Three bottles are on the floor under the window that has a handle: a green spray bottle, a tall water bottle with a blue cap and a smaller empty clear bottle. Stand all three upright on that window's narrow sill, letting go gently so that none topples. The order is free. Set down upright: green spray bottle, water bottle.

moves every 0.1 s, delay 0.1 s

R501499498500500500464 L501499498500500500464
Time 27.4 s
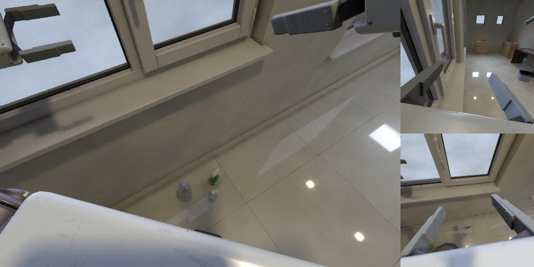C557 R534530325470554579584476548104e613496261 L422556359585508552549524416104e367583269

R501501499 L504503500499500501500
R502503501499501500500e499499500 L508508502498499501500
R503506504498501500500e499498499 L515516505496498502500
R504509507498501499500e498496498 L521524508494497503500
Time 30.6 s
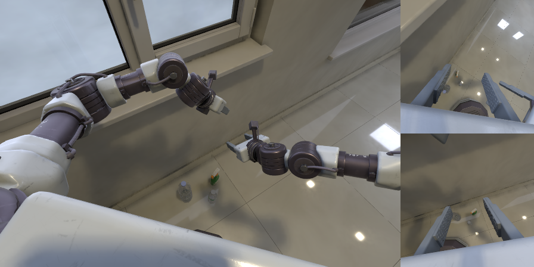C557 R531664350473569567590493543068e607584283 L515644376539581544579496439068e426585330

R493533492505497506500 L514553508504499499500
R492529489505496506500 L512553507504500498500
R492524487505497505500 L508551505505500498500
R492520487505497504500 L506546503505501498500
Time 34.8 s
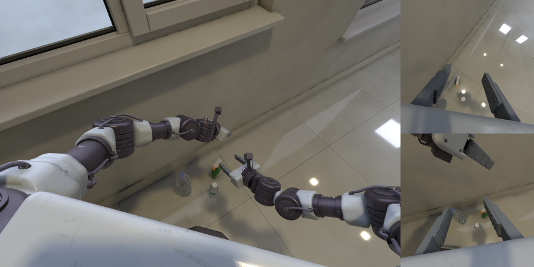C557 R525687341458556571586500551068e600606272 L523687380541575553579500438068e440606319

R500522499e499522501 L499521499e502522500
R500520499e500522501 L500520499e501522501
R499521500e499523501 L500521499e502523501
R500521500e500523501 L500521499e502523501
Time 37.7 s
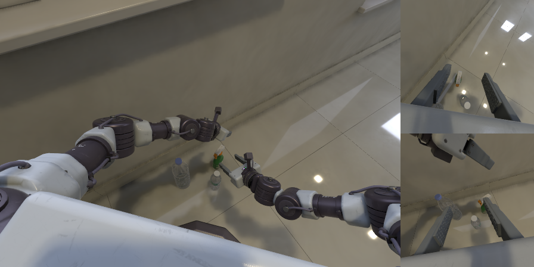C557 R525687341458556571586500551068e600605272 L523687381541575553579500438068e440605319

R500520500e499522501 L499520499e501522500
R499521500e499522501 L499521500e502522500
R499521500e499522501 L499521500e501522500
R500522499e499523501 L500522499e502523500
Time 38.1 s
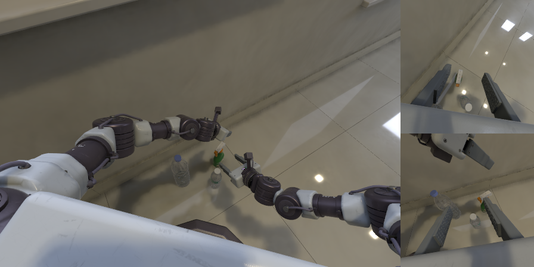C557 R525687341458556571586500551068e600605272 L523687381541575553579500438068e440605319

R500521499e500523500 L500521499e501523500
R500522499e499523500 L500522499e502523500
R500522499e499523501 L500522500e502522500
R500521500e499522501 L500521500e501522501
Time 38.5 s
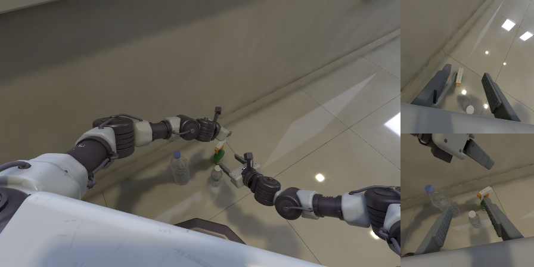C557 R525687341458556571586500551068e600605272 L523687381541575553579500438068e440605319

R500521500e499523501 L499521500e501523500
R500521500e499523500 L499521499e501522500
R500522499e499523500 L500522499e502522500
R500521499e499522501 L500520500e501522500
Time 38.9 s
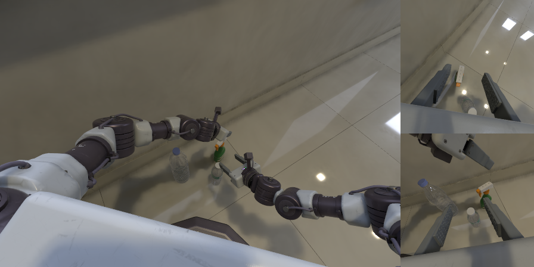C557 R525687341458556571586500551068e600606272 L523687381541575553579500438068e440606319

R500521500e499522501 L500521500e501522500
R499521500e499522501 L499521499e501522500
R499521500e499523500 L500521499e501522500
R500521499e499523500 L500521500e501523500
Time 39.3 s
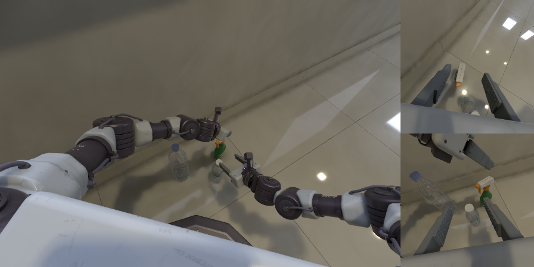C557 R525687341458556571586500551068e600606272 L523687381541575553579500438068e440606319

R500521499e500523501 L500521500e501523500
R500522500e500523501 L500521499e501523500
R500522500e499523501 L500521500e501523500
R500522500e499523500 L499522500e501523500
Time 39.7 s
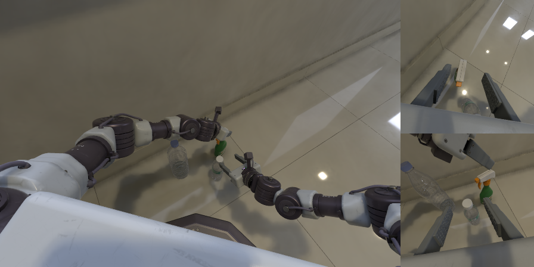C557 R525687341458556571586500551068e600606273 L523686381541575553579500438068e440606319

R500519499e500521501 L500520500e500522500
R500515499e502519501 L500515499e498520501
R500511500e502514501 L500510500e499515501
R500506500e500509500 L499505500e500508501
